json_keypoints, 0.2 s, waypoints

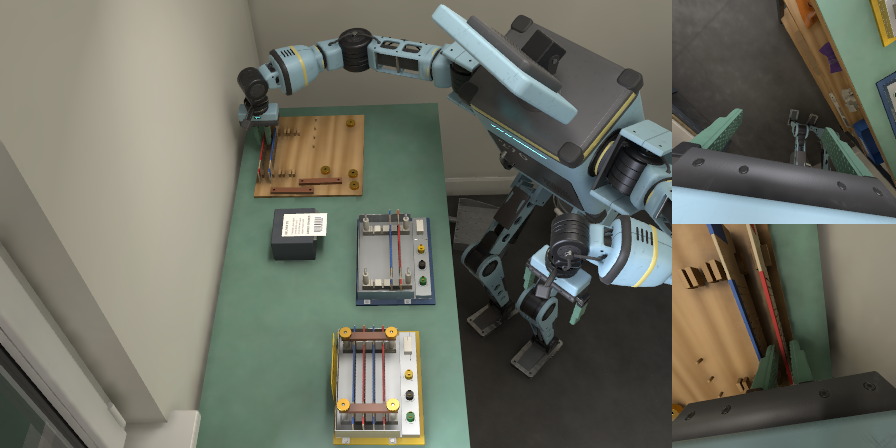R 489 -665 49, 0 0 -100, 73 -68 0, 18. L 429 316 201, -1 -1 -100, 0 -100 1, 110. Base. Camera 1243 714 1445, -38 -53 -76, -76 64 -7
{"right": {"points": [489.1, -665.2, 169.0, 475.1, -652.6, 48.9, 503.0, -678.4, 49.0]}, "left": {"points": [430.0, 317.1, 321.3, 429.3, 251.5, 201.6, 429.1, 381.5, 201.0]}, "base": [0.0, 0.0, 0.000]}

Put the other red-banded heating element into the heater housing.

{"right": {"points": [489.1, -665.2, 168.9, 481.6, -658.7, 48.9, 496.3, -672.3, 48.9]}, "left": {"points": [430.2, 317.3, 321.5, 429.5, 251.7, 201.9, 429.4, 381.6, 201.2]}, "base": [0.0, 0.1, 0.000]}
